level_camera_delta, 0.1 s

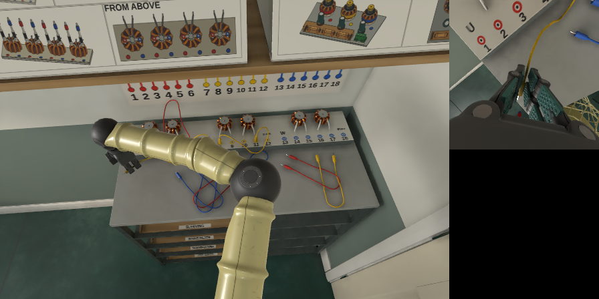R -369 869 498, 0 100 7, 66 5 -75, 11. Base. Camera 965, -2 84 54, 100 3 0

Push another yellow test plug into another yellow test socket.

R542468509519490499496 B500500500
